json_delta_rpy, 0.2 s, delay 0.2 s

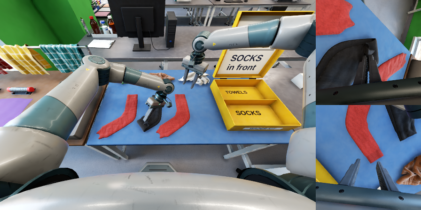R 635 -198 172, 1 0 -100, 65 76 1, 48. L 453 77 33, -38 49 -78, -48 62 62, 5. Base. Head 0 54. Camera 130 -1 651, 58 0 -82, 0 -100 0

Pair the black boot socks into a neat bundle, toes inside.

{"left": {"position": {"x": 0.1, "y": -0.1, "z": -1.3}, "rotation": {"roll": 0.1, "pitch": 0.1, "yaw": 0.0}, "grip": 0.02}}
